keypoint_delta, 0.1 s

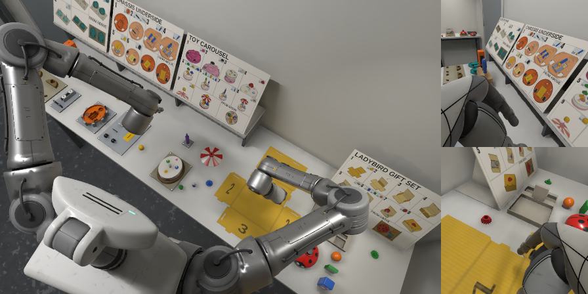R 282 1131 399, -2 92 39, 86 21 -46, 73, tips 9 -10 133, 16 112 134, 7 47 80, -11 43 71. L -215 873 655, 43 79 44, 71 1 -70, 16, tips 15 -28 134, 16 -73 136, 7 -47 80, -11 -44 71. Base. Camera 2015, 4 88 48, 100 -4 0

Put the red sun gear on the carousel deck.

R521490475574504514549478486t500500500i500500500m500500500r500500500 L500500500504499497497499503t500500500i500500500m500501500r500500500
